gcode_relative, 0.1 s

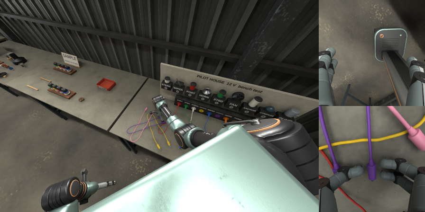R 534 -245 4, -1 -8 -100, 99 -10 0, 27, tips 0 -23 130, 12 21 131, -12 21 131. L 233 247 131, 0 -1 -100, -9 -100 1, 126, tips 0 75 145, 12 -74 147, -12 -74 147. Base. Head -26 53. Camera 119 -32 798, 54 -26 -80, -44 -90 0

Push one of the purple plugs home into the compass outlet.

T1 G91 G1 X-0.7 Y0.2 Z-0.7 A0.0 B0.0 C0.0 S17.1
T1 M100 (thumb) 0.0 1.0 0.0
T1 M100 (index) 0.0 -1.0 0.0
